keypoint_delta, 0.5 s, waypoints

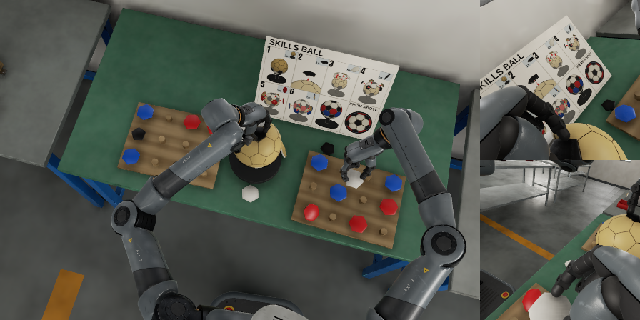R 337 1342 414, -1 91 -42, -100 0 2, 20, tips 16 22 123, 26 72 125, 6 45 65, -13 43 58. L 55 1289 529, 15 97 -18, -65 -5 -76, 11, tips 17 -28 123, 25 -66 125, 6 -44 69, -13 -41 61. Base. Camera 2334, 0 95 33, 100 0 0

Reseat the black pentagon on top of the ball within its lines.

R500501501484500499515500499t501506499i500495499m500500499r500500500 L499516501505500501499500495t500497499i500502499m500500500r500500500 B500500501
